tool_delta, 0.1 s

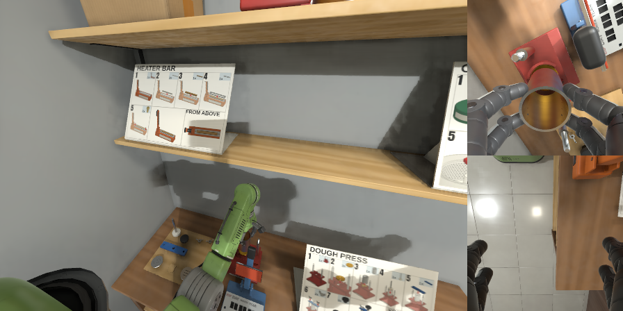R 610 641 -99, 0 100 0, 29 0 96, 126, tips 18 -74 147, 18 74 147, -18 74 147, -18 -74 147. L 49 656 427, 0 100 1, -71 0 -71, 38, tips 19 27 146, 18 -27 146, -18 -27 146, -18 27 146. Base. Camera 874, 0 49 87, 100 0 0

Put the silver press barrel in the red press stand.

R500500500500500500500i500500500m500500500 L500501503500500500485t499485495i501523492m501521493r501478493 B500500500
